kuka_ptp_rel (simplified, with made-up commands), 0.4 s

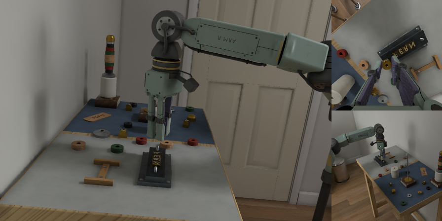R joints -41 114 93 69 66 96 -160, 825 48 939, 0 -1 -100, 75 67 -1, 23. Torso joints 574. Base. Camera 1029 791 1219, -26 -92 -28, -96 25 9

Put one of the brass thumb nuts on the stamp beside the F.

PTP_REL {A1 -0.18, A2 -0.36, A3 0.51, A4 0.72, A5 0.33, A6 -1.21, A7 -2.60}
GRIP(15.9)
